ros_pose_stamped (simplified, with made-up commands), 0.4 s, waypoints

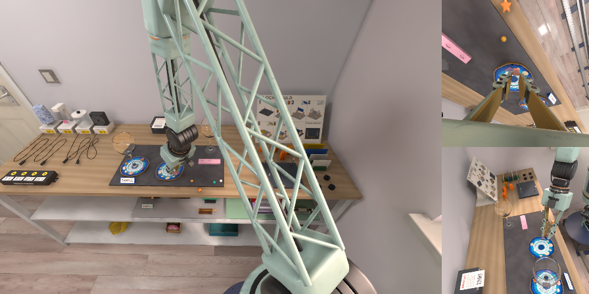R 709 102 80, 42 13 -90, -29 96 0, 21. Base. Camera 54 171 784, 66 -34 -67, -46 -89 0
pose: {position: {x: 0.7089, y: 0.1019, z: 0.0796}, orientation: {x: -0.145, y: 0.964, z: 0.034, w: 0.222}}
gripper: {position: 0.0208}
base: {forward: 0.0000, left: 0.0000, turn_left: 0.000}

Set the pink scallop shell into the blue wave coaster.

pose: {position: {x: 0.7257, y: 0.1423, z: 0.0624}, orientation: {x: -0.093, y: 0.969, z: 0.021, w: 0.226}}
gripper: {position: 0.0202}
base: {forward: 0.0001, left: 0.0003, turn_left: 0.000}
